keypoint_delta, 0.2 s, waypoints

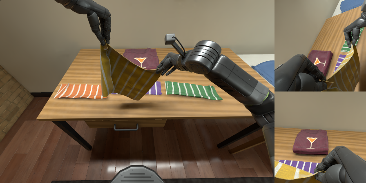R 99 324 416, -51 84 18, 28 -4 96, 0, tips 14 42 125, 21 50 126, 4 49 126, -12 47 122, -28 49 109. L -118 183 410, 4 100 3, -68 5 -73, 0, tips 15 -37 126, 21 -52 126, 1 -50 127, -12 -47 122, -28 -49 109. Base. Head 0 46. Camera 1378, 0 75 66, 100 0 0

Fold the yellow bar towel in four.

R504482493520513490518513490t505530486i498482492m500491496r500500500l500500500 L500509489497500501501500496t504465484i498518492m503511495l500499500 B500500500 E499500
